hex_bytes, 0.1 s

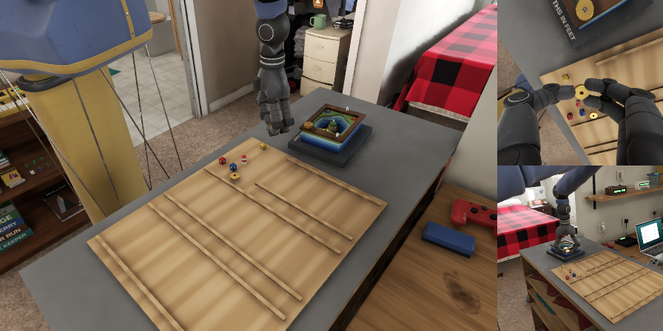R 47 474 748, 0 100 1, 38 0 -93, 12, tips 0 -19 158, 15 16 160, -15 16 160. Camera 1438, -2 63 78, 100 4 0

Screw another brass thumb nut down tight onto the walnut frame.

93289F7FB7F9801798FFF800800800800800800800800800
